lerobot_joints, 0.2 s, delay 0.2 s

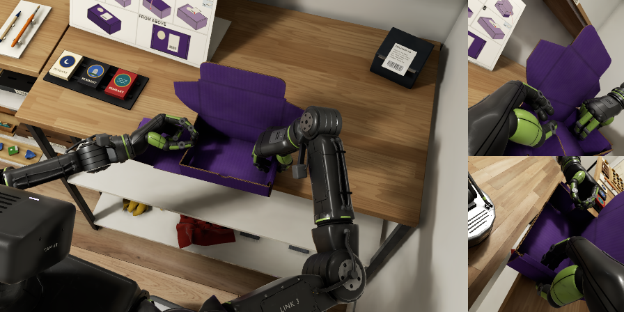R joints 60 39 -49 77 88 -90 -65, 517 -218 35, 4 -14 -99, -7 99 -14, 16, tips 15 33 123, 24 63 123, 6 64 124, -10 43 54, -22 41 51. L joints 28 34 -53 102 11 -4 106, 495 -18 69, 11 -98 -17, -98 -7 -20, 7, tips 19 -38 123, 23 -61 125, 7 -58 124, -10 -40 65, -22 -39 59. Torso joints 364. Base. Camera -35 -328 1068, 46 17 -87, 37 -93 1
{"right_j1.pos": 59.8, "right_j2.pos": 39.0, "right_j3.pos": -49.2, "right_j4.pos": 77.0, "right_j5.pos": 88.4, "right_j6.pos": -90.0, "right_j7.pos": -65.0, "right_grip.pos": 16, "right_thumb_x.pos": 15.5, "right_thumb_y.pos": 32.9, "right_thumb_z.pos": 122.6, "right_index_x.pos": 24.0, "right_index_y.pos": 63.3, "right_index_z.pos": 123.3, "right_middle_x.pos": 5.8, "right_middle_y.pos": 63.6, "right_middle_z.pos": 123.9, "right_ring_x.pos": -9.6, "right_ring_y.pos": 42.5, "right_ring_z.pos": 53.5, "right_little_x.pos": -22.3, "right_little_y.pos": 41.4, "right_little_z.pos": 51.2, "left_j1.pos": 27.7, "left_j2.pos": 33.9, "left_j3.pos": -52.7, "left_j4.pos": 102.5, "left_j5.pos": 10.6, "left_j6.pos": -4.4, "left_j7.pos": 106.2, "left_grip.pos": 7, "left_thumb_x.pos": 19.5, "left_thumb_y.pos": -37.9, "left_thumb_z.pos": 122.8, "left_index_x.pos": 23.5, "left_index_y.pos": -61.4, "left_index_z.pos": 124.8, "left_middle_x.pos": 7.1, "left_middle_y.pos": -58.4, "left_middle_z.pos": 124.0, "left_ring_x.pos": -9.7, "left_ring_y.pos": -40.3, "left_ring_z.pos": 65.2, "left_little_x.pos": -21.5, "left_little_y.pos": -39.2, "left_little_z.pos": 59.0, "t1.pos": 363.9, "forward.pos": 0.0, "left.pos": 0.0, "turn_left.pos": 0.0}

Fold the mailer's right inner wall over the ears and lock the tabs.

{"right_j1.pos": 60.9, "right_j2.pos": 38.5, "right_j3.pos": -50.4, "right_j4.pos": 76.7, "right_j5.pos": 87.2, "right_j6.pos": -91.5, "right_j7.pos": -63.6, "right_grip.pos": 0, "right_thumb_x.pos": 19.4, "right_thumb_y.pos": 64.0, "right_thumb_z.pos": 109.1, "right_index_x.pos": 21.3, "right_index_y.pos": 50.4, "right_index_z.pos": 119.6, "right_middle_x.pos": 5.9, "right_middle_y.pos": 49.1, "right_middle_z.pos": 117.6, "right_ring_x.pos": -10.5, "right_ring_y.pos": 41.9, "right_ring_z.pos": 59.1, "right_little_x.pos": -20.7, "right_little_y.pos": 40.5, "right_little_z.pos": 54.6, "left_j1.pos": 27.8, "left_j2.pos": 33.9, "left_j3.pos": -53.2, "left_j4.pos": 101.7, "left_j5.pos": 10.8, "left_j6.pos": -4.4, "left_j7.pos": 106.3, "left_grip.pos": 17, "left_thumb_x.pos": 15.0, "left_thumb_y.pos": -30.6, "left_thumb_z.pos": 124.5, "left_index_x.pos": 23.5, "left_index_y.pos": -60.7, "left_index_z.pos": 124.9, "left_middle_x.pos": 6.6, "left_middle_y.pos": -61.9, "left_middle_z.pos": 125.2, "left_ring_x.pos": -9.7, "left_ring_y.pos": -40.3, "left_ring_z.pos": 65.3, "left_little_x.pos": -21.3, "left_little_y.pos": -39.2, "left_little_z.pos": 59.0, "t1.pos": 363.4, "forward.pos": 0.0, "left.pos": -0.1, "turn_left.pos": 0.0}
